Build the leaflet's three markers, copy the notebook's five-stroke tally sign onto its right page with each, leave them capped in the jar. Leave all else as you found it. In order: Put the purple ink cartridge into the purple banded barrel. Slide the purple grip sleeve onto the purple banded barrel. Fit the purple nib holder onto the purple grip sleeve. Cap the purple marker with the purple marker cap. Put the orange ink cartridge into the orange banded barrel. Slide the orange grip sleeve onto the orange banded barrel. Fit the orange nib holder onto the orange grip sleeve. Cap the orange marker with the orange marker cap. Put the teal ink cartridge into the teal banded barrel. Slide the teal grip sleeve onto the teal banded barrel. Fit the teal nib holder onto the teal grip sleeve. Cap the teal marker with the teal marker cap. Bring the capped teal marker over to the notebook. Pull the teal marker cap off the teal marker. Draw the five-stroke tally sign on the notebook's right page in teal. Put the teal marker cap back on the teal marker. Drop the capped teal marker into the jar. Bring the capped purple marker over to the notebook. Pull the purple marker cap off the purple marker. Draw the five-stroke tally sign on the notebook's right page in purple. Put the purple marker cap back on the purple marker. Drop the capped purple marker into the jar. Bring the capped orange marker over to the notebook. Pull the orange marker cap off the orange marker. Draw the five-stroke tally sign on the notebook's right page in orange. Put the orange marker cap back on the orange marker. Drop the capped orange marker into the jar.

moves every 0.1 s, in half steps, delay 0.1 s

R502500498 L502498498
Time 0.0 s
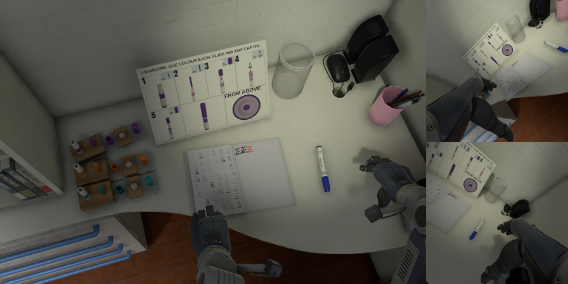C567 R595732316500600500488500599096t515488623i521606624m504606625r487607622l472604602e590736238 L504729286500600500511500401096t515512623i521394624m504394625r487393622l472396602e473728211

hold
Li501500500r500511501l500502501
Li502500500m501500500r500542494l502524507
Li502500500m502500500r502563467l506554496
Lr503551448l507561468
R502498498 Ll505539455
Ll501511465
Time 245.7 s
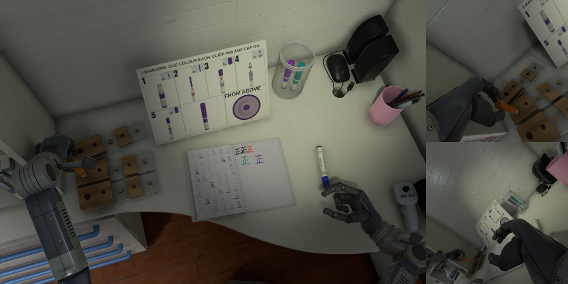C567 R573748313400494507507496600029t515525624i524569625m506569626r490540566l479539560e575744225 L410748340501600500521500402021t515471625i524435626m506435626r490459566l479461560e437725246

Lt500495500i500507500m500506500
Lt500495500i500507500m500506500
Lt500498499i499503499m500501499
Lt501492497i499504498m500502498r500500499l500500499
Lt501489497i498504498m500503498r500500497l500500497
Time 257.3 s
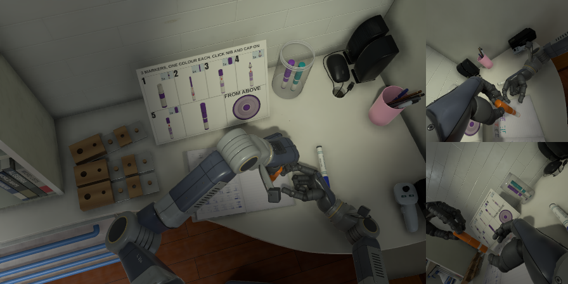C567 R550760330401491506506500600033t515523624i524571625m506571625r490539565l479539559e594746226 L540735330501600499411500455010t515466624i525441626m506442625r490457556l478459551e458721285

Rr500501501
Lt502488497
hold
hold
hold
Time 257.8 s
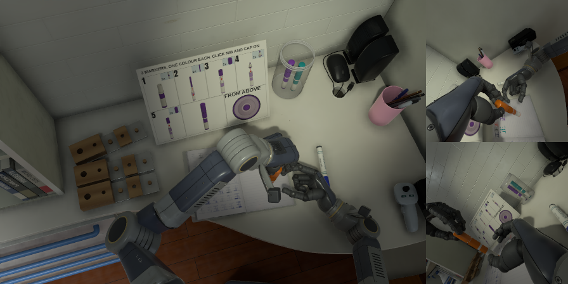C567 R551760330401491506506500600034t515522624i524571625m506572625r490540566l479539560e594746226 L540735330501600499411500455010t515467625i525441626m507441625r490457556l478459551e458721285

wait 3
L498520499501500498500
L498540499499500496500
L498544499500500494500
L500538500
L500526500501500498500
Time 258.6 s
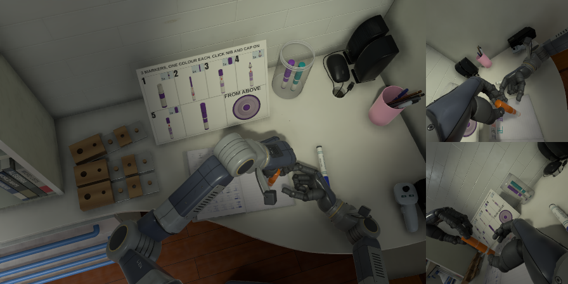C567 R551760330401491506506500600034t515522624i524571625m506572625r490540566l479539560e594746226 L540742330504600499411503455010t515467625i525441626m507441625r490456556l478459551e459726279

L500514500501500498500
hold
hold
hold
hold
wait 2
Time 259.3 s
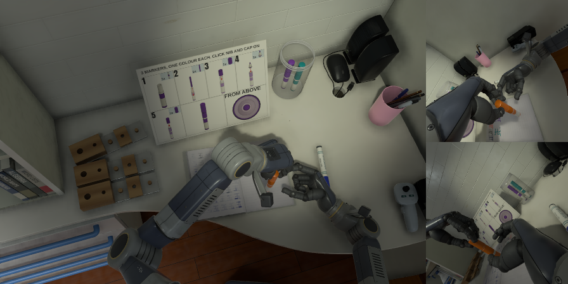C567 R551760330401491506506500600034t515522624i524571625m506572625r490540566l479539560e594746226 L540745331505600499411504455010t515467625i525441626m507441625r490456556l478459551e459727277

R482500496
R465498497
R458498499
R462498500
R477500499
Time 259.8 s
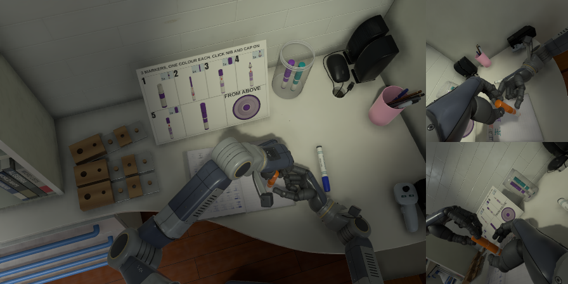C567 R543760330401491506506500600034t515522624i524571625m506572625r490540566l479539560e594746226 L540745331505600499411504455010t515467625i525441626m507441625r490456556l478459551e459727277

hold
hold
Rt500503500i500497500m500496500
Rt500504500i500496500
Ri500496500m500496500
Rt500503500i500496500m500496500
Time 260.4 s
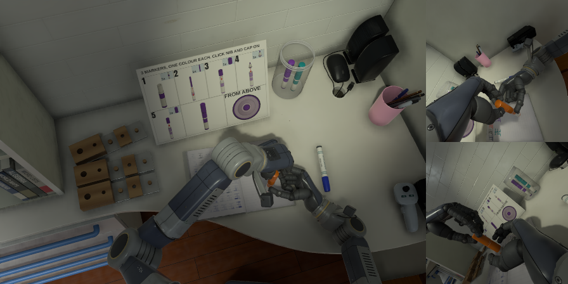C567 R542760330401491506506500600028t515525624i524568625m506568625r490540566l479539560e595746227 L540745331505600499411504455010t515467625i525441626m507441625r490456556l478459551e459727277

Rt500503500i500496500m500496500
Ri500496500m500496500
Rt500503500i500496500m500496500
Rt499503500i500496500m500496500
Rt499503500i500496500m500496500
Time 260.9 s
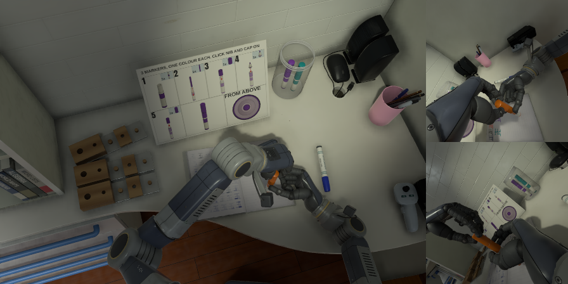C567 R542760330401491506506500600019t516529624i524563625m506563625r490540566l479539560e595746227 L540745331505600499411504455010t515467625i525441626m507441625r490456556l478459551e459727277

Rt500503500i499500500m500495500
Rt500499500m500498500
Rt500504499i499497499m500499499
Rt501510498i500494499m500497498r500501498l500500498
Rt501514496i499493498m500495497r500500497l501500497
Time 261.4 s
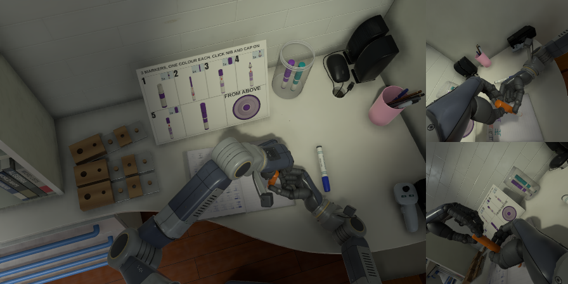C567 R542760330401491506506500600016t515529624i523561625m506560625r490540566l479539560e595746227 L540745331505600499411504455011t515467625i525441626m507441625r490456556l478459551e459727277

Ri499494498
Ri499492498m500494498r500500497l501501497
Rr500500497
Rl500500498
Rr499500497l500500498
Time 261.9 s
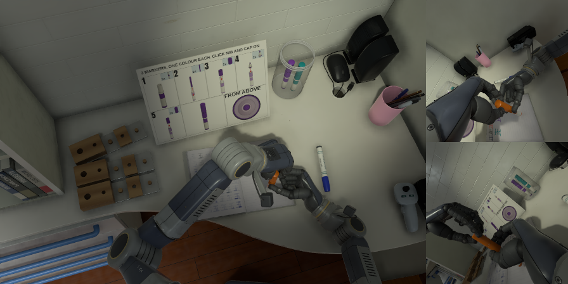C567 R542760330401491506506500600013t515532624i524560626m507559625r491540561l479540555e595746227 L540745331505600499411504455010t515467625i525441626m507441625r490456556l478459551e459727277

Rt501515496i498492497m499493497l500500498 Lt503485495i497512496
Rt502522492i498488495m499490495r500501498l500501498 Lt504477491i496515494m499508497r500501500
Rt502523492m499489495r500501498l500501498 Lt504475490i496516493m499509496
Rt502524491i498488495 Li496517493
Rr500501498l500501499
L499494497r500499500
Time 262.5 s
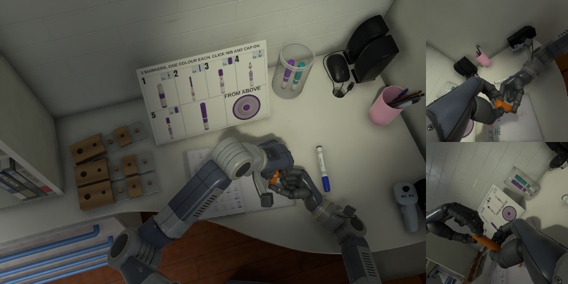C567 R542760330401491506506500600012t515532624i524559625m507558625r490541557l478541552e595746227 L540745331505600499411504455009t515465624i524441626m506442625r490457556l478459551e459727277

L499488497
Rr499502499 L501484498
L501478498
L500456500
Rt500520493i498487496m499490496l500500499 L500440500
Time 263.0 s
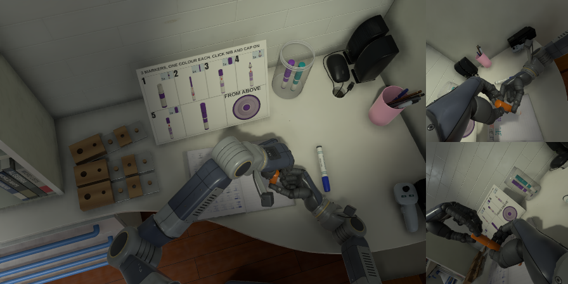C567 R541759330401491506506500600008t517535623i524559625m507557624r490543556l478542551e595746226 L540743330505600499411504455009t515466624i525441626m506442625r490457556l478459551e459727279

Rt501511496 L499460496
Rt501510496 L501486496
Rt499492504i500502502m501503504r500497510l501497509 L501498498
Rt499495504i500500502m501501504
Rt499497503i500498501m500500502
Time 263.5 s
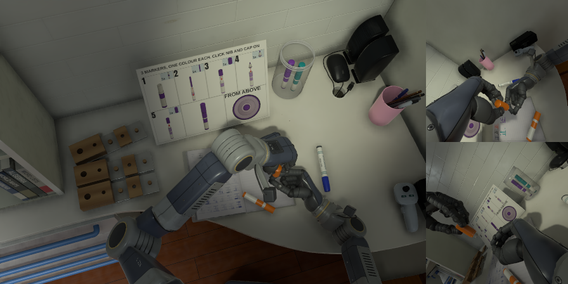C567 R542760330401491506506500600000t516542622i523554625m506552624r490541561l478539555e595746227 L540735331505600499411504455009t515466624i525441626m506442625r490457556l478459551e459723283

Rt499502501i500496500m500498500
Rt500506498i500496498m499496498 L501498498
Rt501515494i498493497m499492496r500500498l501501498
Rt502520491i498491496m499490495r500500497
Rt501510497i499495499m500495498l501501497 Lt503480492i496515494m500506497
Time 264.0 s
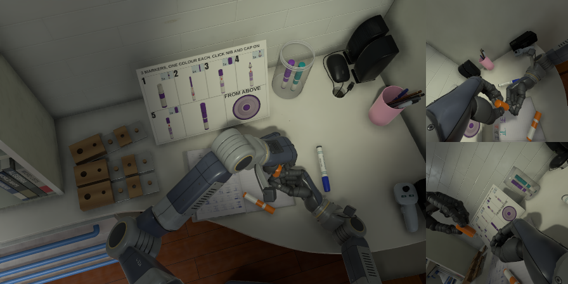C567 R542760330401491506506500600000t515543623i523551625m506550625r490540564l479539559e595746227 L540735331505600499411504455009t515466624i525441626m506442625r490457556l478459551e459723283

Rt500501500i500499500m500499500r500500497l501500497 Lt502482494i497514495m500505498
Rr500500497 Lt502484495i497513495m501504498
Rt500503499l500500498 Lt502485495
Rr500501498l500501499 Lt502486496i497512496m500503499
Rr500501499 Lm500503499
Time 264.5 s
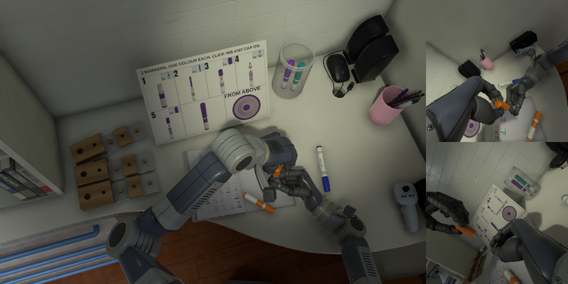C567 R542760330401491506506500600000t515542624i524551625m506550625r490540560l479540555e595746227 L540735331505600499411504455010t515466625i524441626m506441625r490457556l478459551e459723283

Rr500501500 Lt502487496i497511496
hold
R501498498501496498500t500502499m500499499 L488500498
R501500496501484490500t500496500i500505500m501506500r500500502l500500502 L460500499i498510496m500503499
R501500496502470482500t500487500i501512501m501514500r500501503l500499504 L434498503
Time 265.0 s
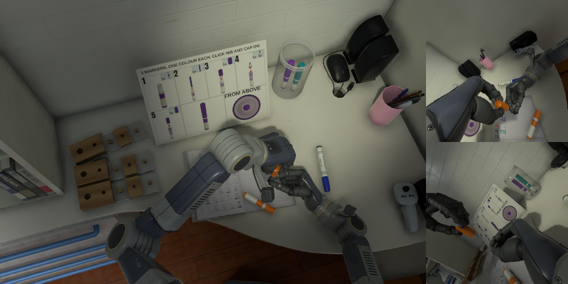C567 R542760330400494501501499600000t515542624i524552625m506551625r490541561l479540555e600746229 L536735331505600499411504455011t515467625i524441626m506441626r490457556l478459551e457724281

R501500496504458474500t500483501i500516501m500517501r500500504 L414498505t502488496
R499500497506450468500i500513500m500513500r500500502l500499503 L412500504
R499500497509448467500t500493500r500500502 L432500502
R497500497513448468500r500499501e559446613 L453498501e480496483
R497500495516448470500r500499501 L473498499
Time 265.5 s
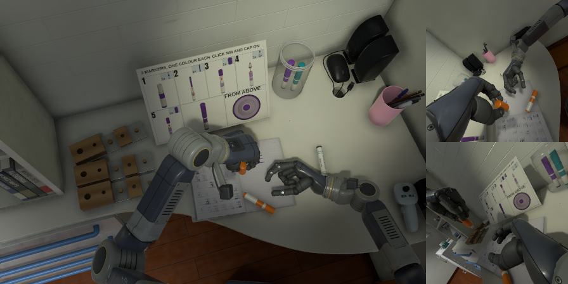C567 R542762328410520462461499592028t515525625i524568625m506568625r490541565l478539559e621739249 L518735332506600499411505455011t515467624i524441626m506441626r490457556l478459551e451726273

R496498494520446471500r500499501 L488500498
R496500494522446473500
R494500494523446474500 L499498497
R492500491527448477500
R493500489529448482500e467446573 L501498498
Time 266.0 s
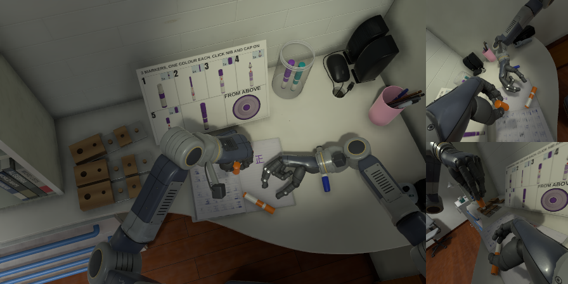C567 R542763326447550431420499560029t515525624i524568625m506569625r490540566l478539559e623724276 L515735332505600499411504455011t515467624i524441626m506441626r490457556l478459551e449725271

R494502487530446485500
R494502487532446486500
R494502485533446490500
R494502485534446494500
R495502484535446497500
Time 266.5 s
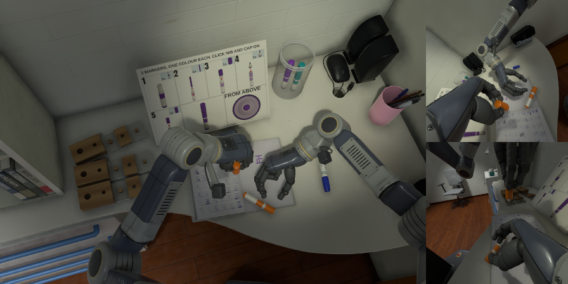C567 R541765323490575435401498513029t515525624i524568625m506569625r490540566l478539559e614712291 L515735332505600499411504455011t515467624i524441626m506441626r490457556l478459551e449725271

R497502484534446499500e475474523
R498502482532448504500e484478518
R498502482532446511500e488486511
R500504481532446513500e494490506
R502504482531446515500
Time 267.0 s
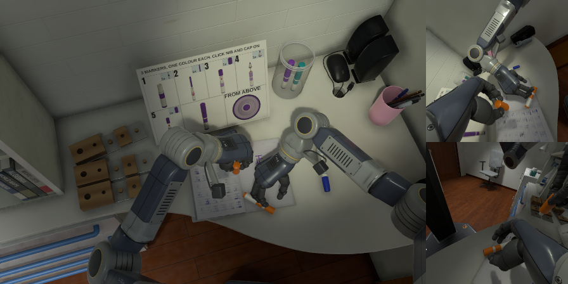C567 R541767320513592464408498462029t515525624i524568625m506569625r490540566l478539559e608706296 L515735332505600499411504455011t515467624i524441626m506441626r490457556l478459551e449725271

R504504482530448518500
R503504484527448522500
R503506484522450522500
R503506486519456519500e507498498
R504504489514466515500
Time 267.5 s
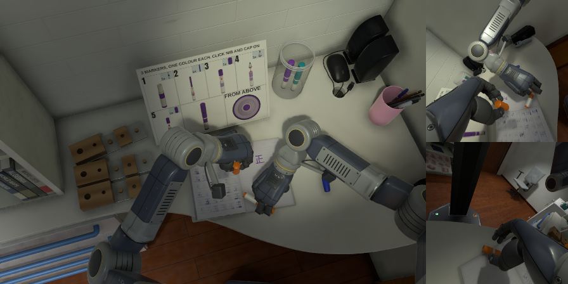C567 R541769317506600493437499423029t515525624i524568625m506569625r490540566l478539559e610707296 L515735332505600499411504455011t515467624i524441626m506441626r490457556l478459551e449725271

R504500493509478510500
R502500494505490504500
hold
hold
hold
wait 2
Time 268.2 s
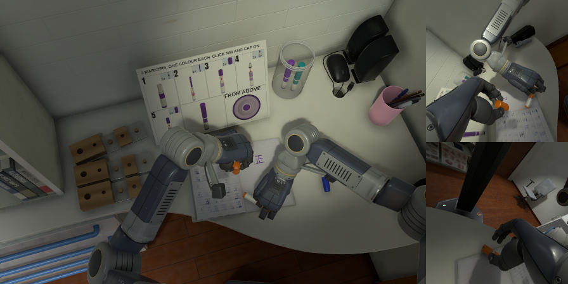C567 R541769316500600500448500415029t515525624i524568625m506569625r490540566l478539559e611706295 L515735332505600499411504455011t515467624i524441626m506441626r490457556l478459551e449725271

R500512500499500502500
R500526500
R501530498
R501524498
R501522498
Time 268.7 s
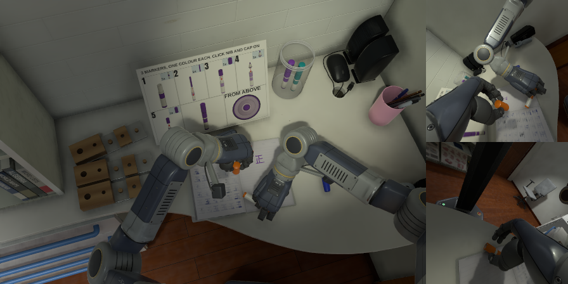C567 R541774316500600500448500415029t515525624i524568625m506569625r490540566l478539559e610708295 L515735332505600499411504455011t515467624i524441626m506441626r490457556l478459551e449725271

R501520498
R501516498
R501510498
hold
hold
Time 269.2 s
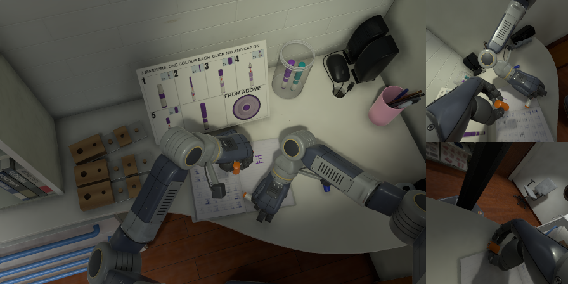C567 R541779316500600500448500415029t515525624i524568625m506569625r490540566l478539559e608710294 L515735332505600499411504455011t515467624i524441626m506441626r490457556l478459551e449725271

Rt500504500i500496500m500496500
Rt500505500i500495500
Ri500495500m500496500 Lt503488497i498510497m500504498
Rt500504500i500495500m500496500
Rt500504500i500495500m500496500
Ri500495500m500496500
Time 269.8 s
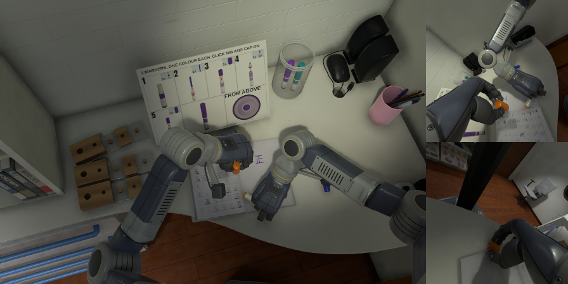C567 R541779316500600500448500415018t515530624i524563625m506564625r490540566l478539559e608710294 L515735332505600499411504455011t515467625i524441626m506442625r490457556l478459551e449725271

Rt500499500i500499500m500495500
Rt500504499i499497499m500499499
Rt501510497i499496498m500498498r500500498l501500498
Rt501515496i499494498m499497498r500500497
Rl501501497
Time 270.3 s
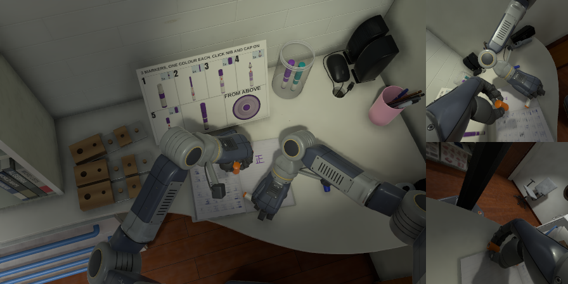C567 R541779316500600500448500415014t515531624i524560625m507561625r490540565l479539558e608710294 L515735332505600499411504455011t515467625i524441626m506442625r490457556l478459551e449725271

Rm500495498r500500497
Ri499493498r500500497l501500498
Rm500494498l500500498
Rr500500497l500500498
hold
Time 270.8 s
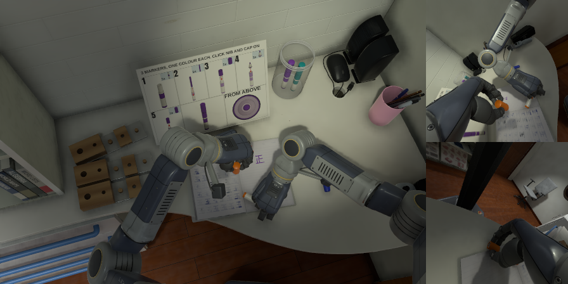C567 R541779316500600500448500415013t515532624i524560625m507561625r490540561l479540555e608710294 L515735332505600499411504455011t515467625i524441626m506442625r490457556l478459551e449725271

Rr500501497l500501498
R501496498
R501494496500502500500
R501494492500514500500r500501499l500501498
R499496485500526500500e530508487
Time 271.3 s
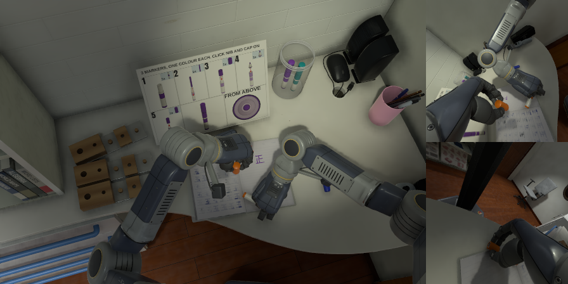C567 R541778316500600500446500416013t515532624i524560625m506561625r490541557l479541552e610711293 L515735332505600499411504455011t515467625i524441626m506442625r490457556l478459551e449725271

R498498482500530500500e535510484
R498500482500530500500t502512496r499501499 Lt501488496m500502499
R497500484500530500500
R494498485498530499500
R494496487494530498500
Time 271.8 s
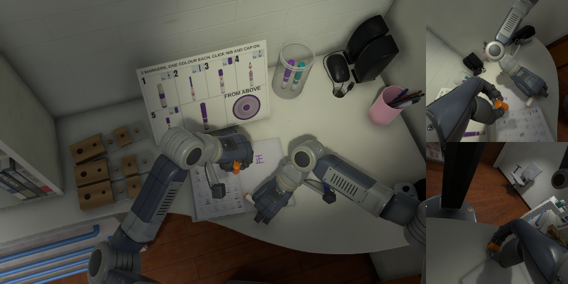C567 R540778312500600500425500434013t515532624i524560625m506561625r490542556l478542551e619714288 L515735332505600499411504455010t515466624i524441626m506441625r490457556l478459551e449725271

R493494489493530496500
R492492491491530495500
R490492492489530494500e504498499
R489490494487530494500
R491490497487530494500
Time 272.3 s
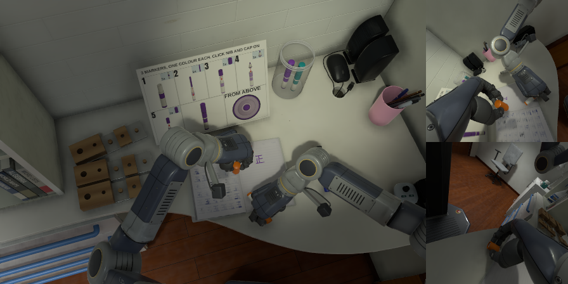C567 R538777310503600492411499455013t515532624i524560625m506561625r490542556l478542551e621716286 L515735332505600499411504455010t514466624i524441626m506441625r490457556l478459551e449725271

R491490497487530496500
R490490499484530497500
R489490501484530497500
R491490503484530497500
R492488506484530499500
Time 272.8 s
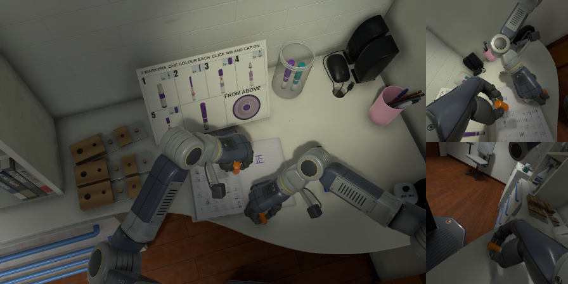C567 R535774309503597477402499483013t515532624i524560625m506561625r490542556l478542551e621716285 L515735332505600499411504455010t514466624i524441626m506441625r490457556l478459551e449725271

R492488506484530499500e500498500
R493488508481530500500e502498501
R494488511480530502500
R496488511482530503500
R496488511482530504500
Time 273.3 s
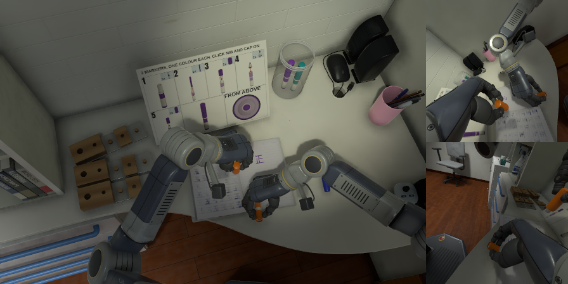C567 R532771311495592460401500511013t515532624i524560625m506561625r490542556l478542551e622717284 L515735332505600499411504455010t514466624i524441626m506441625r490457556l478459551e449725271

R497488514481530506500
R499490515481530506500
R501490515481530506500
R501490515480530508500 Lt503488497m500503499
R502490518482530511500e507508485
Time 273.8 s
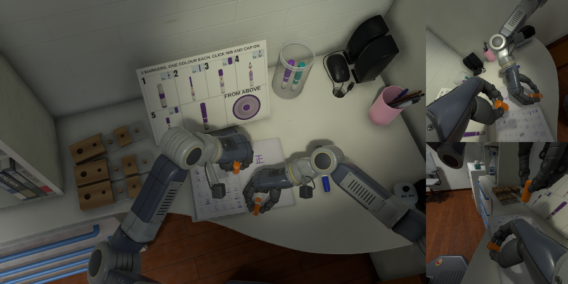C567 R531768315477582448408500539013t515532624i524560625m506561625r490542556l478542551e623720280 L515735332505600499411504455010t514466624i524441626m506441625r490457556l478459551e449725271

R506490519482530511500e510510484
R509492518482530511500e508516477
R511492518483530513500e507520473
R509492518484530516500
R508494515484530516500
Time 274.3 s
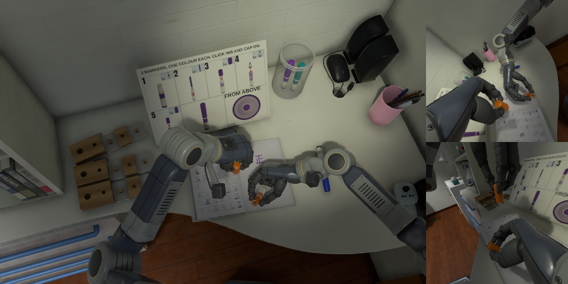C567 R532765320454569444423500564013t515532624i524560625m506561625r490542556l478542551e626724274 L515735332505600499411504455010t515466625i524441626m506441625r490457556l478459551e449725271

R508494513484530516500
R510494514484530518500
R510494514485530518500
R511496512487530519500
R511496510489530521500
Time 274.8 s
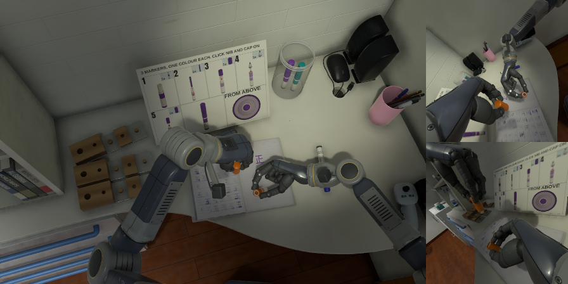C567 R533763326427549453447500585013t515532624i524560625m506561625r490542556l478542551e625733260 L515735332505600499411504455010t515466625i524441626m506441625r490457556l478459551e449725271

R514498509490530522500e487526451
R516498508490528522500
R517498506492530523500
R518500504492530525500
R518502502494530525500
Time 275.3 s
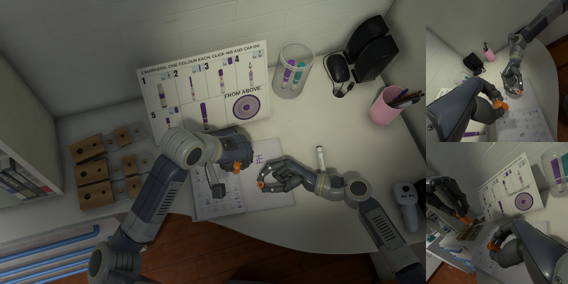C567 R536762329409530471470500595013t515532624i524560625m506561625r490542556l478542551e621739248 L515735332505600499411504455010t515466625i524441626m506441625r490457556l478459551e449725271

R519502500496530524500
R518504497498530525500
R518504496497530527500
R517504493498528525500
R510502495501516515500
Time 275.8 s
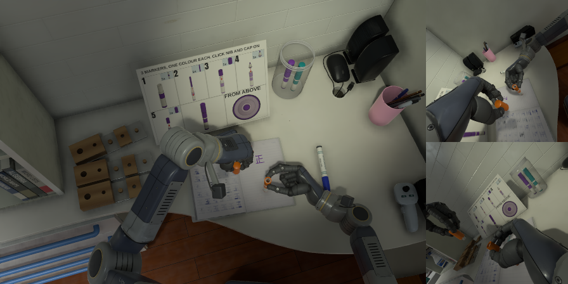C567 R541762331400506499499500600013t515532624i524560625m506561625r490542556l478542551e602746230 L515735332505600499411504455010t515466625i524441626m506441625r490457556l478459551e449725271

R503500497
hold
hold
hold
hold
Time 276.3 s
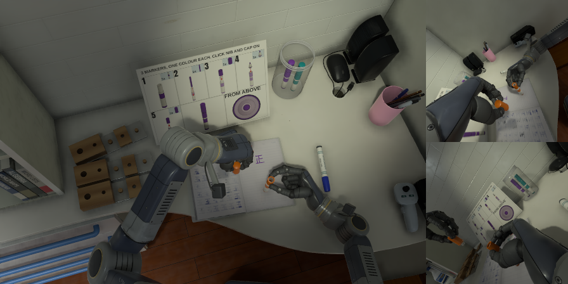C567 R542762331400499506506500600013t515532624i524560625m506561625r490542556l478542551e594746226 L515735332505600499411504455010t515466625i524441626m506441625r490457556l478459551e449725271

hold
hold
hold
R501500498 L527504496502500501500
R498502499 L554512495503500503500
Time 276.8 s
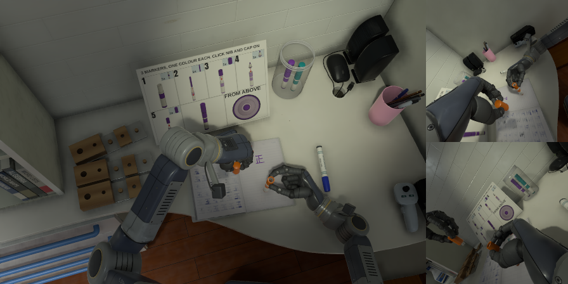C567 R542762331400499506506500600013t515532624i524560625m506561625r490542556l478542551e594746226 L516735332505600499411504455010t515466625i524441626m506441625r490457556l478459551e449725271

R498504499 L575518496
L584518494503500503500
R503502499 L580518493505500504500
R501500498 L568516493505500504500e527496526
L540520494e515500511
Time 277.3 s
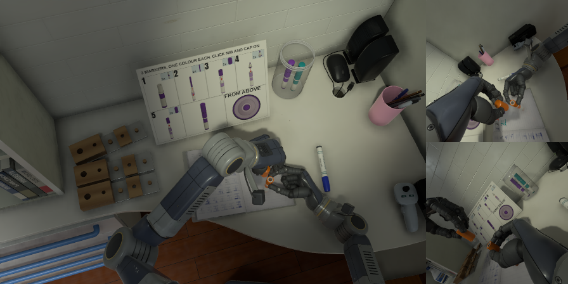C567 R542763331400499506506500600013t515532624i524560625m506561625r490542556l478542551e597746227 L536740331502600502410502455010t515466625i524441626m506441625r490457556l478459551e457726278

L513520498
L501516498
L498508499
hold
hold
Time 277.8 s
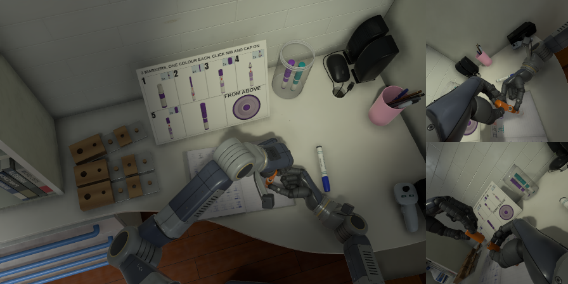C567 R542763331400499506506500600013t515532624i524560625m506561625r490542556l478542551e597746227 L539744331501600503410502455010t515466625i524441626m506441625r490457556l478459551e459727278

hold
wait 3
L499504496499500497500
L500510494497500497500
L499508496497500497500
hold
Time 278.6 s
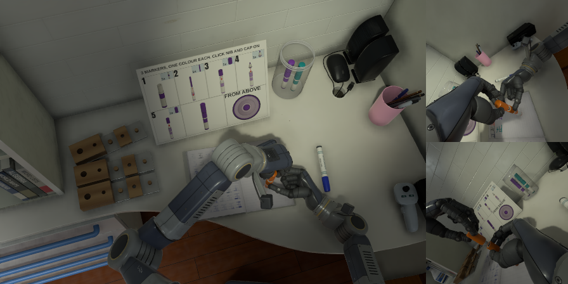C567 R542763331400499506506500600013t515532624i524560625m506561625r490542556l478542551e597746227 L539745331503600501411503455010t515466625i524441626m506441625r490457556l478459551e459728277

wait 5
L501500498
L501502498
L501504498
L501506498
L501506498
